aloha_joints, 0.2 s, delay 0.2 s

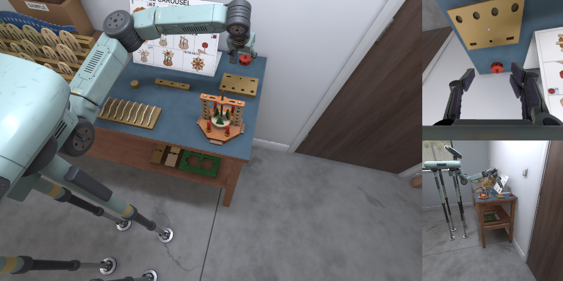R joints 3 106 82 82 104 92 105, 735 -429 988, 49 -8 -87, 17 99 0, 72. Torso joints 609. Base. Camera 10 -477 1541, 50 12 -86, 24 -97 0
[0.061, 1.853, 1.437, 1.434, 1.818, 1.614, 1.831, 0.60, 0.609, 0.000, 0.000, 0.000]

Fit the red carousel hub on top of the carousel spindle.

[0.175, 1.790, 1.535, 1.070, 1.881, 1.500, 1.979, 0.60, 0.609, 0.000, 0.000, 0.000]
